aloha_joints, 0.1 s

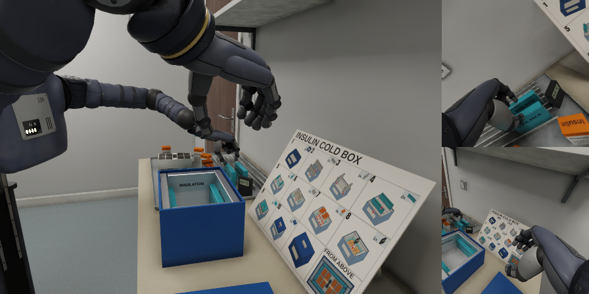R joints 93 35 -44 34 100 -89 -29, 685 -310 370, -5 47 -88, 78 57 26, 44, tips 15 17 124, 21 76 125, 4 76 125, -13 76 121, -27 79 109. L joints 78 52 -89 104 26 -75 87, 636 291 112, 27 11 -96, -88 -38 -29, 16, tips 15 -25 124, 15 -69 125, 6 -43 74, -10 -40 66, -22 -39 60. Torso joints 711. Base. Camera 723 -670 435, -12 95 -27, 99 13 2
[1.358, 0.915, -1.552, 1.822, 0.458, -1.302, 1.517, 0.16, 0.015, -0.025, 0.124, 0.015, -0.069, 0.125, 0.006, -0.043, 0.074, -0.010, -0.040, 0.066, -0.022, -0.039, 0.060, 1.626, 0.614, -0.763, 0.593, 1.743, -1.556, -0.501, 0.46, 0.015, 0.017, 0.124, 0.021, 0.076, 0.125, 0.004, 0.076, 0.125, -0.013, 0.076, 0.121, -0.027, 0.079, 0.109, 0.711, 0.000, 0.000, 0.000]

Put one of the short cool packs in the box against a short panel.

[1.349, 0.914, -1.553, 1.820, 0.449, -1.299, 1.523, 0.16, 0.015, -0.025, 0.124, 0.015, -0.069, 0.125, 0.007, -0.044, 0.074, -0.010, -0.040, 0.065, -0.021, -0.039, 0.060, 1.626, 0.613, -0.763, 0.592, 1.743, -1.557, -0.502, 0.45, 0.015, 0.018, 0.124, 0.021, 0.076, 0.125, 0.004, 0.076, 0.125, -0.012, 0.077, 0.121, -0.027, 0.079, 0.109, 0.711, 0.000, 0.000, 0.000]
